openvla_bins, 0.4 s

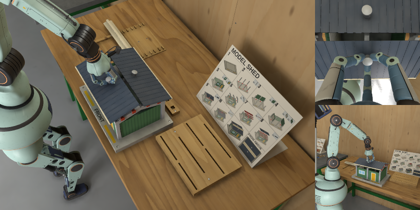R -195 -102 1320, 23 48 84, 2 87 -50, 14, tips 0 -15 145, 13 7 145, -13 7 145. Base. Camera 1218, 0 -59 -81

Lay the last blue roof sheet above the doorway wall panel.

129 135 137 126 130 127 1 128 128 128 128 128 128 128 128 128 128 128 128
